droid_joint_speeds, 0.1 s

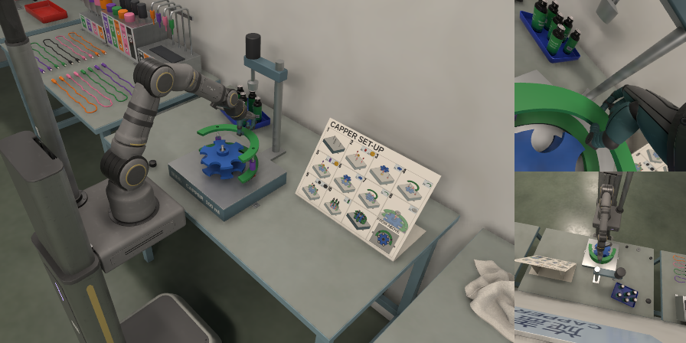R joints -5 25 0 104 -12 16 17, 561 47 165, -3 0 -100, 100 -1 -3, 15, tips 13 20 91, 14 57 92, 5 38 53. Torso joints 586. Base. Camera -339 -947 1082, 54 56 -63, 73 -69 1

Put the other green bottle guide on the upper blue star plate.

[-0.04, 0.09, -0.07, 0.08, 0.01, -0.21, 0.07, 1.00, 0.000, 0.000, 0.000, 0.000, 0.000, 0.000, 0.000, 0.000, 0.000, 0.000, 0.000, 0.000, 0.00]
